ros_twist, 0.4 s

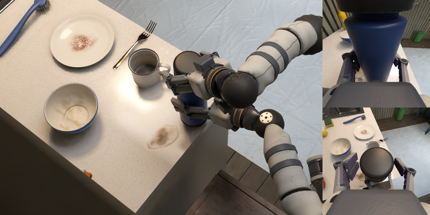R 520 -116 253, 38 -69 -62, -87 -48 0, 94. L 524 -118 129, 74 -63 -26, -65 -76 0, 72. Camera 553 485 1204, 3 -47 -88, -99 11 -10

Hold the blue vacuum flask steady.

right_twist: {linear: {x: 0.008, y: 0.002, z: 0.003}, angular: {x: -0.01, y: 0.00, z: 0.86}}
right_gripper: {position: 0.094}
left_twist: {linear: {x: 0.000, y: 0.000, z: 0.000}, angular: {x: 0.00, y: 0.00, z: 0.00}}
left_gripper: {position: 0.063}
